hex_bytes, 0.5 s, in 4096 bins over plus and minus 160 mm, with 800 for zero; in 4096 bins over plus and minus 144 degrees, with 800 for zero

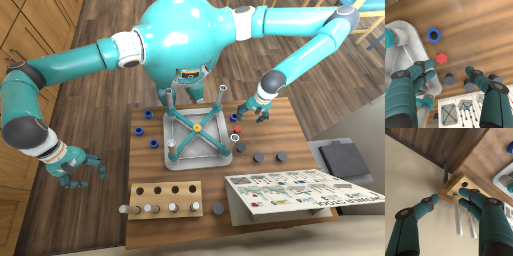R -296 582 105, 22 95 -24, 74 0 68, 36, tips 0 -27 145, 12 27 147, -12 27 147. L 273 658 380, 1 100 1, 97 -1 -25, 59, tips 0 41 146, 12 -35 147, -12 -35 147. Base. Camera 787, 3 89 45, 100 -4 0

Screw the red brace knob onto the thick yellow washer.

800800800800800800B578008008008008008008008008007997069BB8017FE806A278007D27F18008177FA8008237FA800800800
